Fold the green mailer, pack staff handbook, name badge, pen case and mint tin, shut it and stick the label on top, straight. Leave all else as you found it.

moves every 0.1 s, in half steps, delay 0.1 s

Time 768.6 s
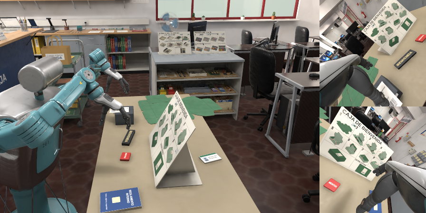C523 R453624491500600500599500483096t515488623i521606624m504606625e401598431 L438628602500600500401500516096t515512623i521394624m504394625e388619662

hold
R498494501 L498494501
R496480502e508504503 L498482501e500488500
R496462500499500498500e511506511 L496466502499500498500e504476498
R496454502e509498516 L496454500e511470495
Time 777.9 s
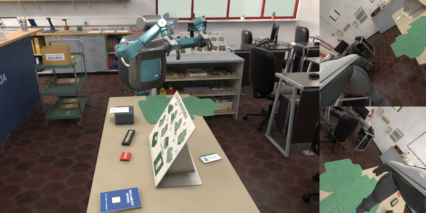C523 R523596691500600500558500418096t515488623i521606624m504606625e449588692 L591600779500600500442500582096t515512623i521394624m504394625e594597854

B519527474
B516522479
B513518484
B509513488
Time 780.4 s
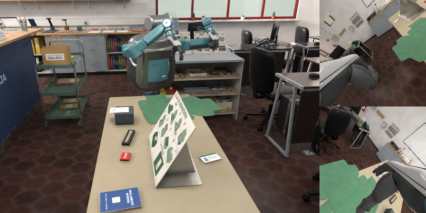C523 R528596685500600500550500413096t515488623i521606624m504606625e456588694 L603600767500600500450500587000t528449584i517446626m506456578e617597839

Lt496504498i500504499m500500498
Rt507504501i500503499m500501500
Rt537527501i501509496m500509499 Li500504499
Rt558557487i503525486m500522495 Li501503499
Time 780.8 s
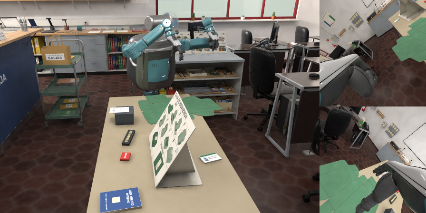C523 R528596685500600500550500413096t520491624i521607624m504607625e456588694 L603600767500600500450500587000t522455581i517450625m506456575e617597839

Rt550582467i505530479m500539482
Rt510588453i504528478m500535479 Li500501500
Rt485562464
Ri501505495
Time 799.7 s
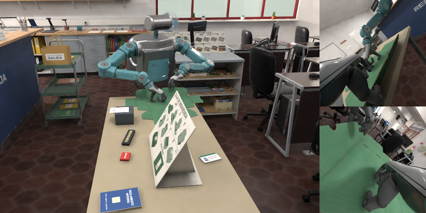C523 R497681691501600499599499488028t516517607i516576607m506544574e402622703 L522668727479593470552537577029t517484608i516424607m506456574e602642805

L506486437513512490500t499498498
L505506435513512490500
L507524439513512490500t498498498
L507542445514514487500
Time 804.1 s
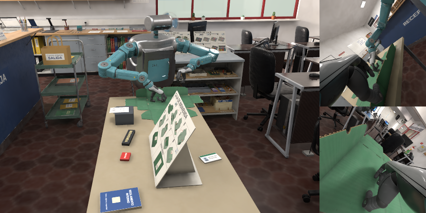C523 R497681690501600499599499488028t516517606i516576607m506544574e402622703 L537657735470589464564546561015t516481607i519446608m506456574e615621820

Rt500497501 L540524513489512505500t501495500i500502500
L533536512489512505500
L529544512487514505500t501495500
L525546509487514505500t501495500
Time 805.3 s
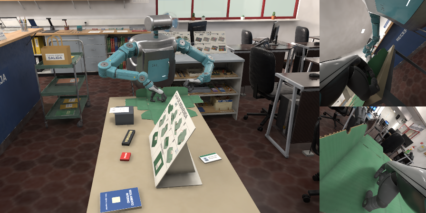C523 R497681691501600499599499488028t516518607i516577607m506544574e402622703 L550676738452575455569564533000t517465607i519448608m506456574e608638832

Lt500495500
Ri499504503 Lt500495499
L496506491t501495497i501506497m500500497
Rt501496500 L485516476t501499498i501504498
L480518458t501499498m500500497
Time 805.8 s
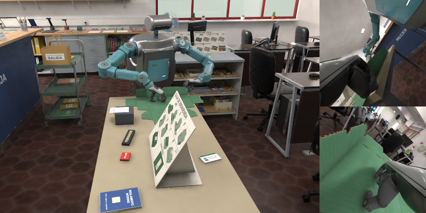C523 R497681691501600499599499488028t516517607i516577608m506544574e402622703 L550676738452575455570564533000t517459607i519448608m506456574e608639831

L493506442m500500497e492512445
L505492430502504499500m500500497e495500432
Ri499505502 L508488421506510498500t498498499e493498416
L495482426510518498500i500501499e488494405
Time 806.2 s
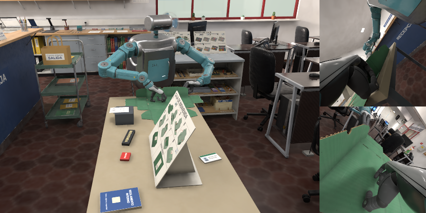C523 R497681691501600499599499488028t516517607i516576608m506544574e402622703 L549677727452576456570564533000t518460606i520449608m506456569e606641821

L480482432514526498500t500498499e481484393
L464484441516530497500
L453488450518532492500t500499499
L445492462520532490500
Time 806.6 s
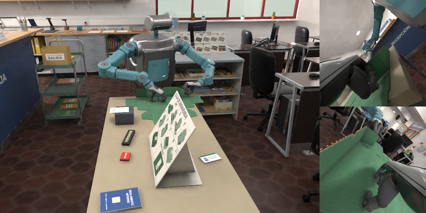C523 R497681691501600499599499488028t516517607i516577608m506544574e402622703 L544674714446579472576560525000t518460606i519449608m506456568e601639799

L438496476521532489500
L435500490520532490500
L434504504518534492500
L438510517518532492500e456484447
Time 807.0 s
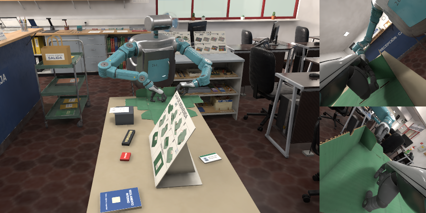C523 R497681691501600499599499488028t516517607i516577608m506544574e402622703 L532673710448585496584552514000t518461606i519449608m506456568e592634780

L442514533518524492500e474490470
L456514536515516494500
L477508523509508496500
hold
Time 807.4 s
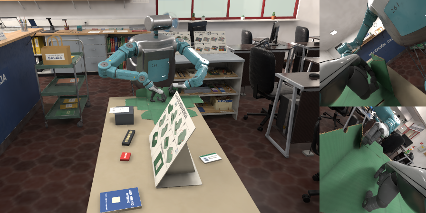C523 R497681691501600499599499488028t516517607i516577608m506544574e402622703 L520675717453587516588547504000t518461606i519449608m506456568e585633772

hold
Rt501497500
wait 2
R494484502502512506500 L523488484t500499500i500500499
R488444498503526507500 L551474472t499507502i499491501m500500502
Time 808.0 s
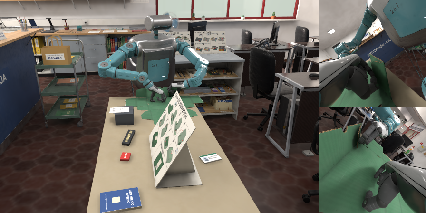C523 R497681691501600499599499488028t516517607i516577608m506544574e402622703 L520675718454587518589546504000t518461606i519449608m506456568e585633772

R474418485502532506500t500500499i500501500 L568472476t498517502i498481501m500499503
R452424473502532506500t500502499i501496498 L572478489t498520501i497479500m500499504
R434444461502530506500 L575484497t498516499i498482499m500500502
R422458455502530506500t499501500 L570488501t500508499m500501503
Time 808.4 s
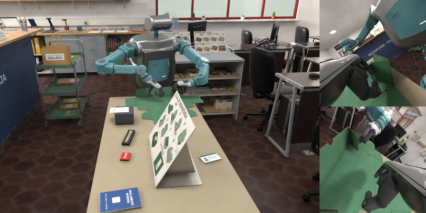C523 R491668688496600502595504468030t517516607i516580609m506544574e398617704 L532670714454587517589546504016t516475608i517432608m506456571e586629771

R418464454502530506500 L545492503e510484502
R423468456502528506500i500499500 L518498501i500499500
R451480471502518504500 Li500501500
hold
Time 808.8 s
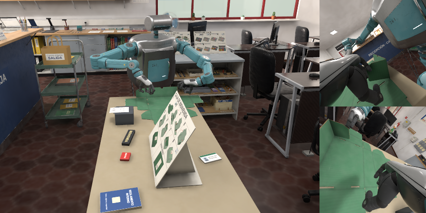C523 R474660679493600504586508449028t516517607i516577608m506544574e387609711 L542668714454587517589546504028t516483607i516423607m506457574e588626771

hold
hold
L498500501
hold
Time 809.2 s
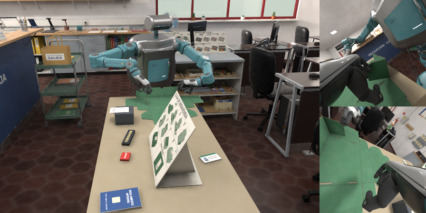C523 R472659677493600505584508447028t516517607i516576608m506544574e386608712 L542668714454587518589546504027t516483607i516424607m506457574e588626771

hold
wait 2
L499502503
hold
hold
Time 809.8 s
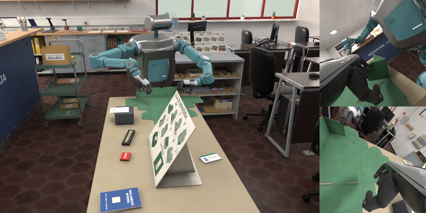C523 R472659677493600505584508447028t516517607i516576608m506544574e386608712 L542669714454587518589546504027t516483607i516424607m506457574e588626771

hold
R500496500 L500494500e490516502
R500480500e502502504 L498480501498500501500e466534506
R498466501498500501500e503504507 L498468501e445528504
R498468501e506506508 L500468500e438510498
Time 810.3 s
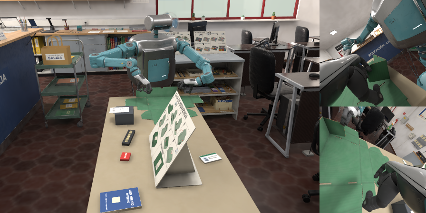C523 R472657677493600505584508447028t516517607i516576608m506544574e386608712 L542666714454587517589546503027t516483607i516424607m506457574e585630772

R500480500e507516506 L500480500e444506491
R501496497e508522503 L502498499502500499500e462510492
Le482508494
hold
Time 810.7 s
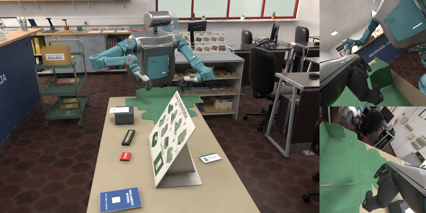C523 R472652677493600504584508447028t516517607i516576608m506544574e388611713 L542662714454587517589546504028t516483607i516424607m506457574e574632772

hold
hold
hold
B504505493
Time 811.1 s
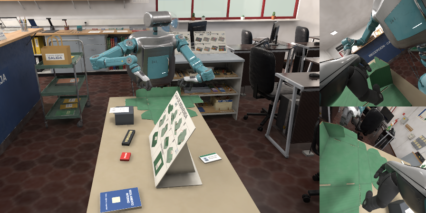C523 R472653677493600504584508447028t516517607i516576608m506544574e388611713 L542662714454587517589546504028t516483607i516424607m506457574e574632771

B511515480
B520527465
B528537454
B534543445
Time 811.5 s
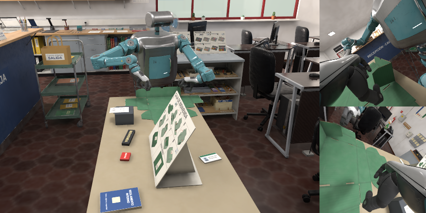C523 R471652677493600504581508442028t516517607i516576608m506544574e389611718 L543662710455587520589546499028t516483607i516424607m506457574e578632765

B537546441
B537546441
R500502500502500499500 B534542445
B528535453
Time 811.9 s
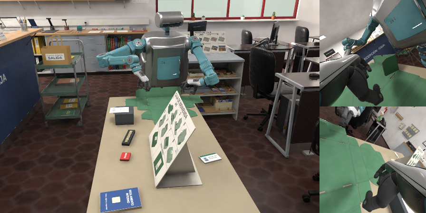C523 R472653675494600505570508429028t516517607i516576608m506544574e398611730 L548662695459587527587546483028t516483607i516424607m506457574e592632744

B520526465
B511515480
hold
hold
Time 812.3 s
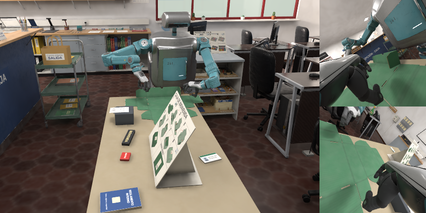C523 R472653675495600507561509422028t516517607i516576608m506544574e404611737 L550662686462587532585546474028t516483607i516424607m506457574e599632729

R509518466503512501500 L486478508499494498500e519510509 B500500500
R522536428508524503500 L475460517500486494500e539518520
R529544410510528504500 L470470521502476490500e547526528
R526542411509530505500 L469488524502470488500e543532534
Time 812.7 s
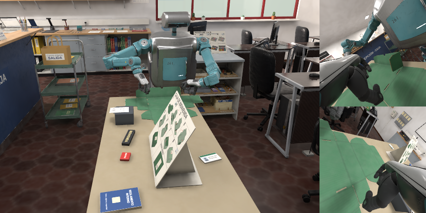C523 R473656668495599510555511417028t516517607i516576608m506544574e409616731 L547658687463588529587544477028t516483607i516424607m506457574e602634731

R521538411506530504500 L467496525502466488500
R521534405506530504500 L468498522502464488500
R517532402509530505500 L470500521501464487500
R515530402509530505500 L468500522501466487500
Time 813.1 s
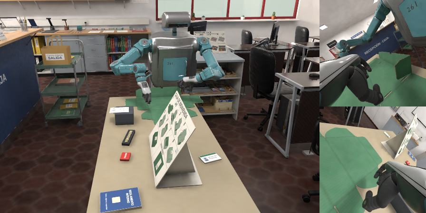C523 R478664649495598518536518408028t516517607i516576608m506544574e425623718 L540657692466591522594535499028t516483607i516424607m506457574e610640738

R514530403506530504500 L470500521502466488500
R511530408504528505500 L469500519502466488500
R506536432502518504500 L470500521503466486500
R503540460499506503500 L468500522501466487500
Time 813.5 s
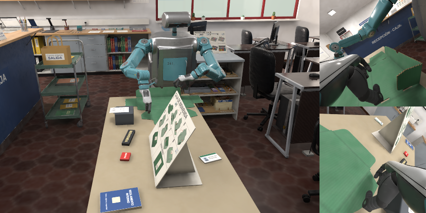C523 R481671630497597526515526405028t516517607i516576608m506544574e446622705 L534657696470594515594526523028t516483607i516424607m506457574e613644743

R499528483 L468500522501464487500
R500512494 L468500522501464487500
L468500522501464487500
L468502522501466487500
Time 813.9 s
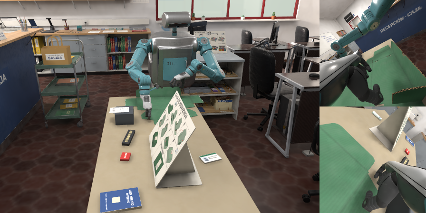C523 R481676625497597526513526404028t516517607i516576608m506544574e453621703 L528657700478597509587516547028t516483607i516424607m506457574e611646744

L469508519501466487500
L471514519503464486500
L478522514503464486500
L483528511501464487500
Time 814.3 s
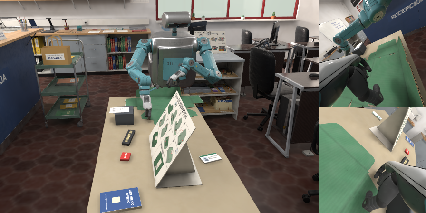C523 R481677625497597525513526404028t516517607i516576608m506544574e453621703 L522659704486599505573507568028t516483607i516424607m506457574e604648744

L492534506500466485500
L495536504500466485500
L498538501500466485500
L498540501501466487500
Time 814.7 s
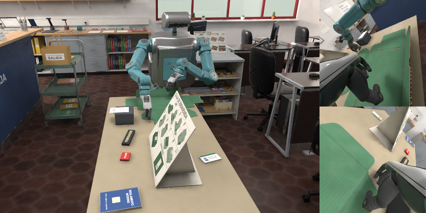C523 R481677624497597525513526404028t516517607i516576608m506544574e453621703 L520665706495600503554500584028t516483607i516424607m506457574e597651745

L500554500501476491500
L500572500500490496500
L502570499
L501552502
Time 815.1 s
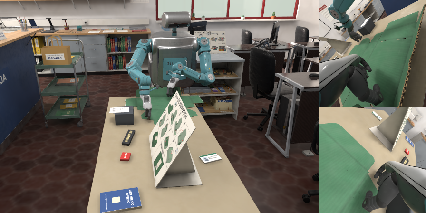C523 R481677624497597525513526404028t516517607i516576608m506544574e453621703 L520677706501600503539496592028t516483607i516424607m506457574e593654748

L500528500
Le505500502
Li500499502
hold
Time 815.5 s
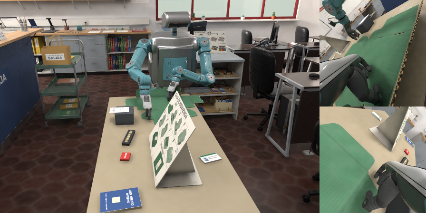C523 R481676625497597525513525404028t516517607i516576608m506544574e453621703 L520682706501600502539498592027t516483607i516424606m506457574e594656750

hold
Lt501500500
Li499498503
R500500496
hold
Li499497504
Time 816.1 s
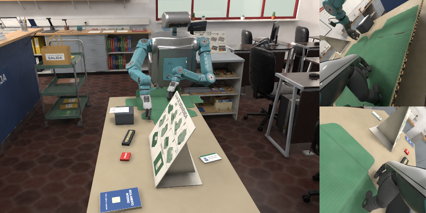C523 R481676624497597525513525404028t516517607i516576608m506544574e454621703 L520681706500600502539498592027t516483607i516425606m506457574e595655750

hold
Li499496504
hold
R497508499 Li499495504
R497522497
R498528501 Li499494504
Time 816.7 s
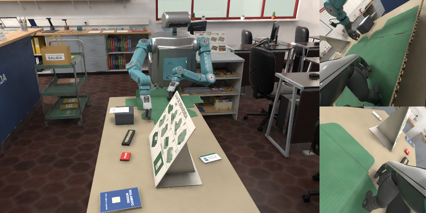C523 R481677624497597525513525404028t516517607i516576608m506544574e454621703 L520681705500600502539499592027t516483607i516425607m506457574e595656750

R500518506
R501506513 Li499493504
R502502514 Lt501501500
R503498512
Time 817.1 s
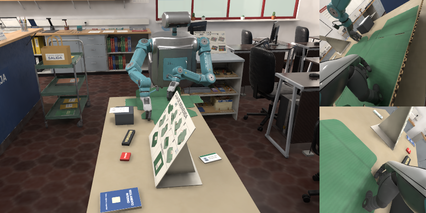C523 R481680626497597525513525404028t516517607i516578608m506544574e453623704 L520681705500600501539499592027t516482606i516425607m506457574e595656750

R501492508 Li498492504
R502486506i501496499
R502482504i501494499
R502480506i501493498 Li498491505
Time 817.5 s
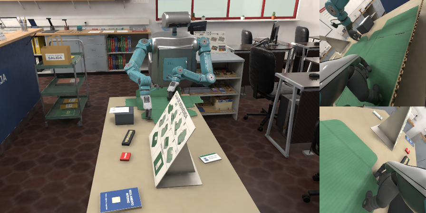C523 R481678627497597525512525404030t516517607i515582609m506544574e451623705 L520681705500600501539499592027t516483606i516425607m506457574e595656750

R503476507i501491498
R504472509
R505470511i502489498 Li498490505
R505470511i502488497e487486499
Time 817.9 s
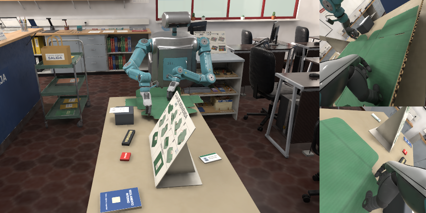C523 R481672628497597524512525404031t516517607i515582608m506544574e449622705 L520681705500600501539499592027t516483606i516425607m506457574e595656750

R505472513i502487497e487486499 Li498489505
R508478514i502486497e489492500
R507490512i502486496 Li498488505
R506504498i502485496
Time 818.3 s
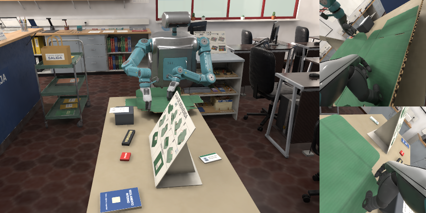C523 R481666629497597524511524404030t516517607i515581608m506544574e446619705 L520681706500600501539499592027t516483606i516425607m506457574e595655750

R501512476
R499530468i502487497 Li498487505
R498558475
R496572486i499505502
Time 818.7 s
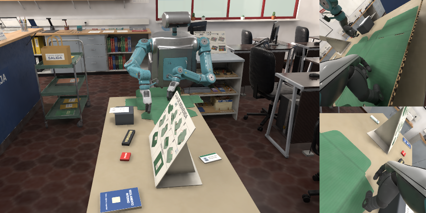C523 R481670625497597526512526404023t516517607i518567605m506544574e451618703 L520681706500600501539499592028t517483607i516424607m506457574e595656751

R498560496i498509503
R501536502 Li498488505
R502518510i499505501
R503506516
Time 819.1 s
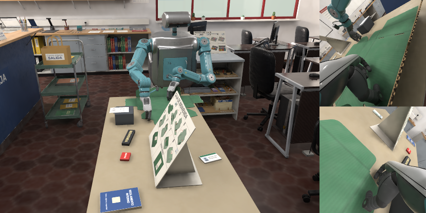C523 R481680625497597525513526404027t516517607i516575607m506544574e455621703 L520681706500600501539499592028t517483607i516424607m506457574e595656751

R503502518 Li498487505
R503504516
Lt499500500
R503506507i501494499
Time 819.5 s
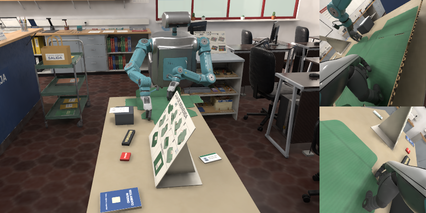C523 R481680627497597524512524404031t516517607i515582608m506544574e451624705 L520681706500600501539499592028t517483607i516424607m506457574e595656751

Ri501492499
Ri501491499
R502506504i501489499
R500502496i502488499
R497494484i502487498
R496488476
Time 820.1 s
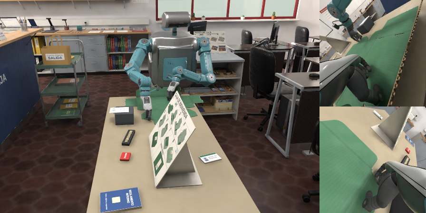C523 R481679627497597525512525404030t516517607i515581608m506544574e451624705 L520681706500600501539499592028t516483606i516424607m506457574e595656751

R495486474i501491498 Li498486505
R497492482
R498498490i499504501
Ri499507501
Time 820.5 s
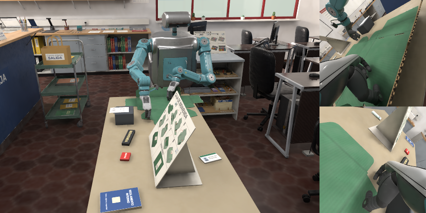C523 R480677623497597526513526404024t516517607i517569606m506544574e456619702 L520681706500600501539499592028t516483607i516423607m506457574e595656751

Ri499507501
hold
hold
hold
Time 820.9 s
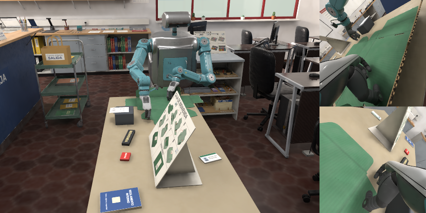C523 R480677623497597525513525404028t516517607i516576608m506544574e456619702 L520681706500600501539499592028t516483607i516423607m506457574e595656751

R498504496
hold
Lt501500500
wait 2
R500516506
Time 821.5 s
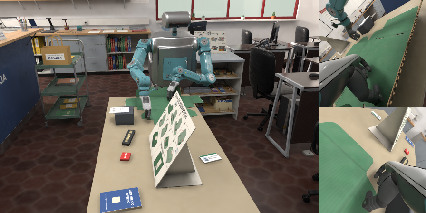C523 R480677622497597525513525404028t516517607i516576608m506544574e457619702 L520681706500600501539499592028t516483607i516423607m506457574e595656751

R501528513
R502524514 L502520499
R504510514
R502504514
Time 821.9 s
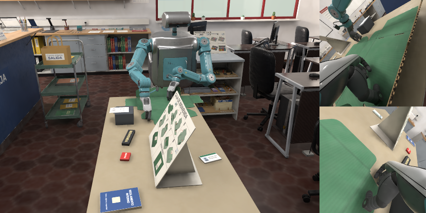C523 R481680625497597525513525404028t516517607i516576607m506544574e454622703 L520681706500600501539499592028t517483607i516423607m506457574e595656751

R502504514 Lt499500500
R502498510
R500490506
R502484504i501494499
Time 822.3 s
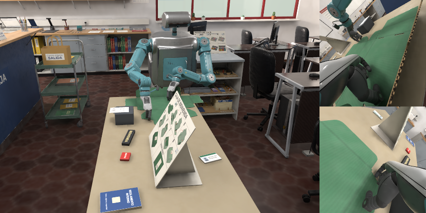C523 R481679627497597525512525404030t516517607i515582608m506544574e451624705 L520681706500600501539499592028t516483606i516423607m506457574e595656751

R502482504i501492499
R502478506
R502476506i501490498
R503472507i502489498
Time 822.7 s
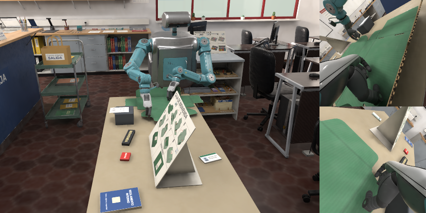C523 R481674628497597525512525404031t516517607i515582609m506544574e449623705 L520681706500600501539499592028t516483606i516423607m506457574e595656751

R505472511i502488497
R505472513i502487497e482488499
R505474513i502486496
R505486513i502485496
